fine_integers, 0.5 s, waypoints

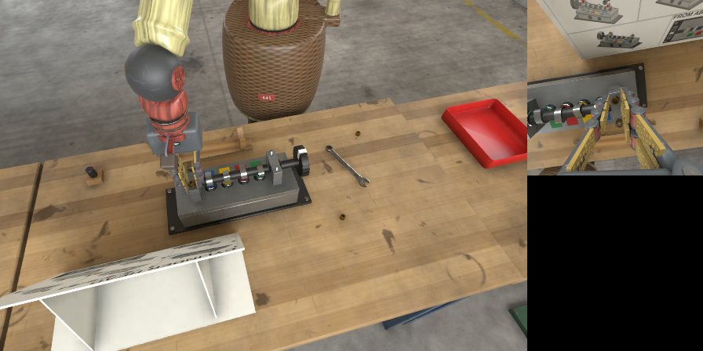R 672 -109 151, 1 -1 -100, 26 -97 1, 19. Base. Camera 1026 107 705, -57 -8 -82, -14 99 -1
67186,-10890,15127,31074,4132,189,1901,0,0,0

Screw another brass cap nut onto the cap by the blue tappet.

67198,-10896,15014,23097,21205,64,1904,-5,-2,0
